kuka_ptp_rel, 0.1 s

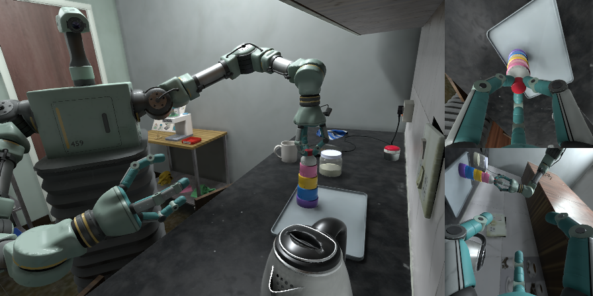R joints 51 2 -53 74 -61 62 95, 456 214 261, -28 93 22, 28 -14 95, 99, tips 0 -58 146, 50 29 146, -49 29 147. L joints 19 113 -39 90 -93 86 5, 278 659 196, 1 1 -100, 71 70 2, 17, tips 0 16 145, 15 -8 145, -14 -9 144. Torso joints 390. Base. Camera 916 201 469, -92 24 -31, 28 96 -8

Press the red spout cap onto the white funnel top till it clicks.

R: PTP_REL {A1 -0.06, A2 0.11, A3 0.02, A4 0.24, A5 0.00, A6 -0.07, A7 0.08}
R: GRIP(99.7)
L: PTP_REL {A1 0.04, A2 0.41, A3 0.23, A4 0.14, A5 0.15, A6 0.34, A7 -0.13}
L: GRIP(2.9)
L: SET_thumb({thumb_x 0.0, thumb_y 15.0, thumb_z 11.0})
L: SET_index({index_x 18.0, index_y -10.0, index_z 17.0})
L: SET_middle({middle_x -17.0, middle_y -10.0, middle_z 16.0})
